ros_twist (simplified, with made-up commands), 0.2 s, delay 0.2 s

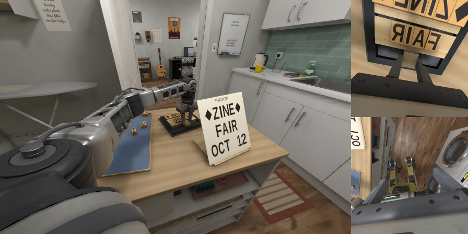R 300 -163 430, 0 0 -100, 0 -100 0, 110. L 539 410 45, 0 0 -100, 95 -30 0, 33. Base. Head 45 32. Camera 103 63 414, 60 60 -52, 71 -71 0

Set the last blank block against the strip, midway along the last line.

right_twist: {linear: {x: 0.000, y: 0.000, z: 0.000}, angular: {x: 0.00, y: 0.00, z: 0.00}}
right_gripper: {position: 0.110}
left_twist: {linear: {x: 0.004, y: 0.005, z: -0.014}, angular: {x: 0.00, y: 0.00, z: 0.00}}
left_gripper: {position: 0.027}
cmd_vel: {linear: {x: 0.000, y: 0.000}, angular: {z: 0.00}}
head: {pan: 0.00, tilt: 0.00}
